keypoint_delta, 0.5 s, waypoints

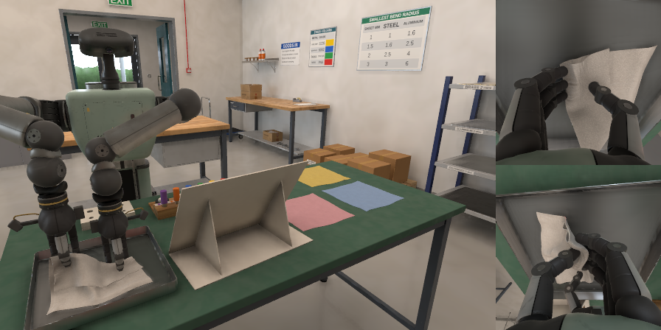R -457 455 662, 4 100 -4, -51 5 86, 0, tips 0 -6 143, 23 5 144, 0 11 147, -23 5 145. L -365 510 737, 3 100 -5, 50 -5 -86, 32, tips 0 26 145, 23 -25 147, 0 -24 147, -23 -25 147. Base. Camera 537, 0 30 95, 100 0 0

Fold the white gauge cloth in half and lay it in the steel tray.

R500498500t500506497i500500500m500493498r500500501 L499499500505500492495501510t500505500i500496500m500495500r500496500 B500500500
